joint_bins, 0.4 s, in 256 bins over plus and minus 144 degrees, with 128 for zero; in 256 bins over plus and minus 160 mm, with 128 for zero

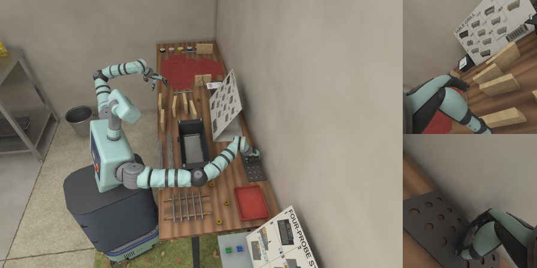R joints 92 54 -55 54 80 -83 66, 763 -338 882, 0 0 -100, 94 -35 0, 27, tips 13 12 105, 13 67 105, 5 37 62. L joints 118 110 -72 118 123 -92 66, 488 353 1052, 0 0 -100, -100 0 0, 81, tips 13 10 103, 18 -89 104, 3 -90 105. Torso joints 122. Base. Camera 83 -995 2026, 33 62 -72, 88 -47 0

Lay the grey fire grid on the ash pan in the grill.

128 128 128 128 128 128 128 57 128 135 128 128 120 128 128 128 128 128 128 128 128 128 128 128 255 128 128 128 128 128 128 128 128 128 128 128 128 128
